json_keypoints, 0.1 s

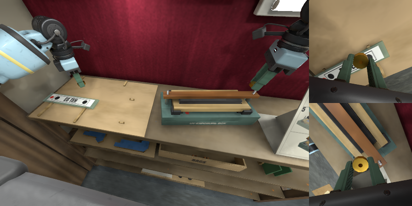R 592 -259 188, 1 9 -100, 97 -26 -1, 31. L 558 432 112, 1 1 -100, -67 -75 -1, 29. Base. Camera 211 17 430, 67 14 -73, 20 -98 0
{"right": {"points": [590.9, -269.7, 307.9, 567.8, -252.6, 188.6, 616.9, -265.7, 188.1]}, "left": {"points": [557.6, 431.2, 231.6, 541.9, 414.0, 111.4, 574.5, 450.6, 111.9]}, "base": [0.0, 0.0, 0.000]}

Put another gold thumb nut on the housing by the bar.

{"right": {"points": [617.6, -301.0, 308.4, 597.2, -293.8, 188.6, 637.2, -302.6, 188.2]}, "left": {"points": [571.9, 378.2, 240.6, 558.2, 361.4, 120.7, 585.3, 394.6, 120.6]}, "base": [-0.1, -0.2, 0.000]}
